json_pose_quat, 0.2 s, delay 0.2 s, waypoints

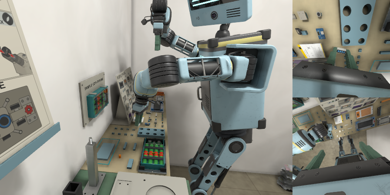R 365 20 446, 0 0 -100, 0 -100 0, 110. L 444 135 45, 13 -3 -99, 24 97 0, 28. Base. Camera 299 941 458, 12 -94 -31, -99 -14 3
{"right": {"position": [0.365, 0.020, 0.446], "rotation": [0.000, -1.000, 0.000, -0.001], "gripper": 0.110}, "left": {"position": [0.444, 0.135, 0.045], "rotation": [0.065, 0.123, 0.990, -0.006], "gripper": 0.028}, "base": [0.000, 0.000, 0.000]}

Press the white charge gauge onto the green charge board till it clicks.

{"right": {"position": [0.364, 0.021, 0.446], "rotation": [0.000, -1.000, 0.000, 0.000]}, "left": {"position": [0.364, 0.242, 0.060], "rotation": [0.050, 0.539, 0.840, -0.031], "gripper": 0.000}, "base": [-0.001, 0.000, 0.000]}
